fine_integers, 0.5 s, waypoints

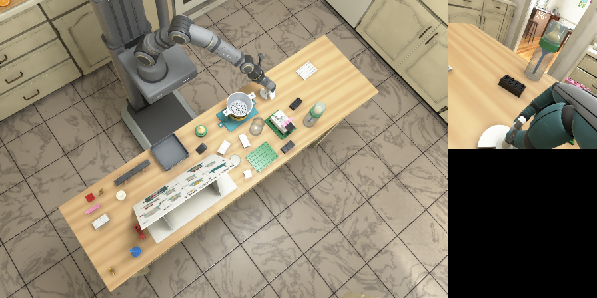R 471 395 72, -7 36 -93, 98 20 1, 2, tips 13 29 105, 13 50 105, 5 36 62. Base. Camera 924 -331 1500, -22 24 -95, 59 80 7
47069,39488,7179,-17944,-21925,-3511,172,1304,2900,10469,1317,5023,10525,545,3642,6177,0,0,0

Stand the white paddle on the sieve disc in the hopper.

47067,38125,12740,-19941,-20336,-3834,0,1317,3928,10115,1422,4136,10181,551,3652,5602,5,-1,0
